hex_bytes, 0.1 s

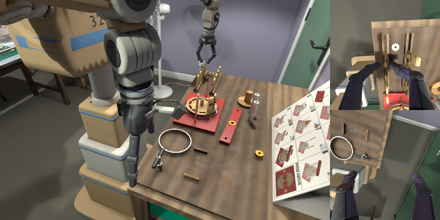R -49 343 295, 0 100 1, -19 1 -98, 126, tips 0 -75 146, 0 74 147. L 227 458 1058, 0 100 -1, 92 0 -38, 20, tips 0 19 146, 0 -18 146. Base. Camera 1394, 0 61 79, 100 0 0

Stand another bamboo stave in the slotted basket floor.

7FF804801800800800000800800800800800800800800800800800800D7A800800800800800800800800800
